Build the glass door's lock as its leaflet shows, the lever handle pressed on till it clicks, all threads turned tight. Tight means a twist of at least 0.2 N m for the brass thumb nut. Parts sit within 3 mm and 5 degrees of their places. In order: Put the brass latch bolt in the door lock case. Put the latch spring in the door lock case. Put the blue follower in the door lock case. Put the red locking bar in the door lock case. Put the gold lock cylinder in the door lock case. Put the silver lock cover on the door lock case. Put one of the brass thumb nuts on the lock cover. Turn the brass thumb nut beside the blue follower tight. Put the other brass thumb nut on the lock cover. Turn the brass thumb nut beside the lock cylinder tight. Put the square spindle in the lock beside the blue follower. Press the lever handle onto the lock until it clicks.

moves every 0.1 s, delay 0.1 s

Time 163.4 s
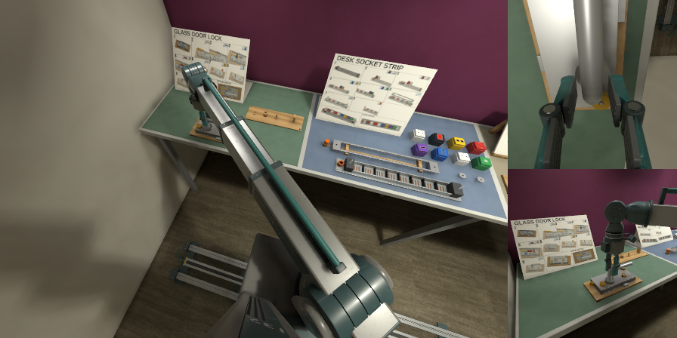C560 R445665412500600500471500404044e458610391

R500452500
R500444500
R500445500
R500454500
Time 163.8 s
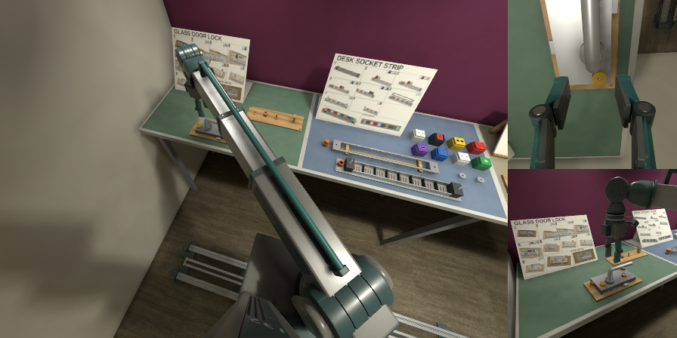C560 R445650412500600500471500404044e458599391

R500466500
R500481500
hold
hold
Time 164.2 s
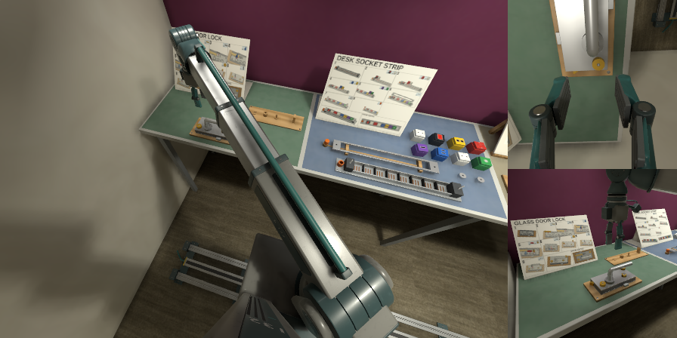C560 R445638412500600500471500404044e458586391

hold
hold
hold
hold
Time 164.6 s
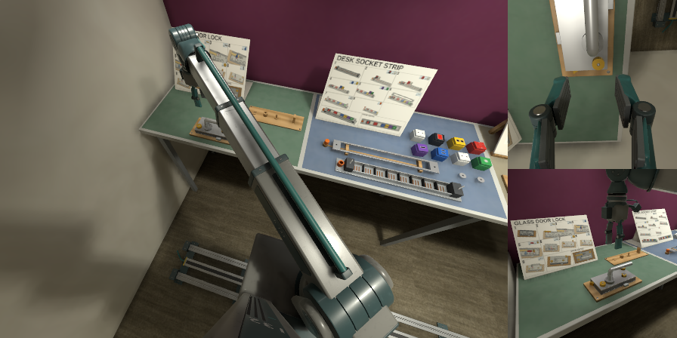C560 R445638412500600500471500404044e458586391

hold
hold
hold
hold
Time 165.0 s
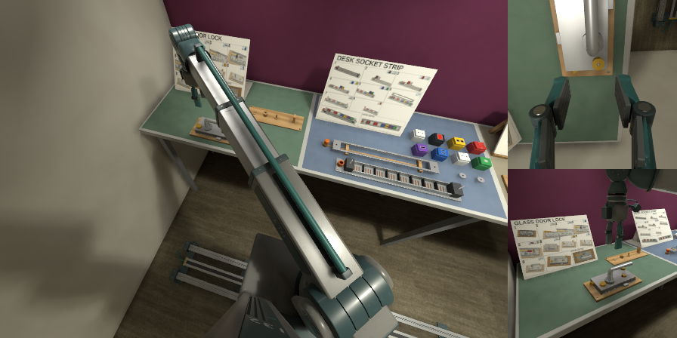C560 R445638412500600500471500404044e458586391

done
